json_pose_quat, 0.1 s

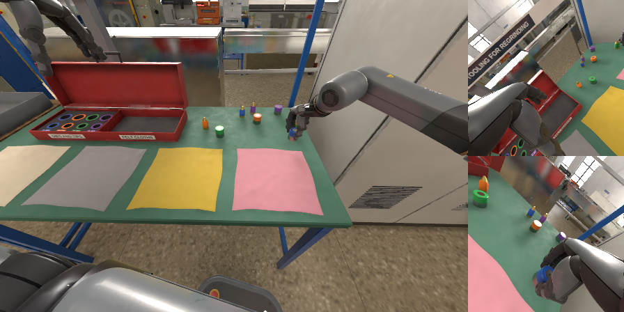R 637 -79 64, 0 0 -100, 92 39 0, 28, tips 17 23 123, 25 67 125, 6 68 125, -13 42 57. L 413 445 322, 0 0 -100, -100 0 0, 96, tips 17 13 122, 29 -106 123, 6 -107 125, -18 -107 121. Base. Head 14 46. Camera 129 20 417, 68 17 -72, 25 -97 0
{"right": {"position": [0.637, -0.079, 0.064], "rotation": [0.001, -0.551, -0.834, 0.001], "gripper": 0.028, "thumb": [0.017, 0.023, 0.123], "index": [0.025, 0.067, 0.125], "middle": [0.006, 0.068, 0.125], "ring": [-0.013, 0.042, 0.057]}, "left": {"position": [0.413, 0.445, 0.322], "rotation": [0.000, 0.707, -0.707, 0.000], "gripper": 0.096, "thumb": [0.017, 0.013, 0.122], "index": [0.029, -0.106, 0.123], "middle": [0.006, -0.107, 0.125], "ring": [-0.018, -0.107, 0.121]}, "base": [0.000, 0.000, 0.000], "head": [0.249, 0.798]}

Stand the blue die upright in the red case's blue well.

{"right": {"position": [0.627, -0.069, 0.101], "rotation": [0.001, -0.551, -0.835, 0.001], "gripper": 0.013, "thumb": [0.019, 0.046, 0.117], "index": [0.024, 0.058, 0.122], "middle": [0.006, 0.057, 0.121], "ring": [-0.013, 0.042, 0.056]}, "left": {"position": [0.412, 0.445, 0.322]}}
